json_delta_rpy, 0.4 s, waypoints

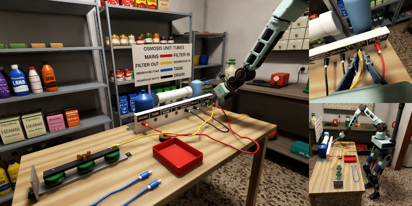R 566 -374 66, 70 -19 -69, -27 -96 -1, 14. Camera 182 513 379, 64 -70 -30, -75 -66 -4

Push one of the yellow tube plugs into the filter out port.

{"arm": {"position": {"x": 9.1, "y": -2.1, "z": 0.5}, "rotation": {"roll": -0.4, "pitch": -0.6, "yaw": 0.0}, "grip": 0.00}}
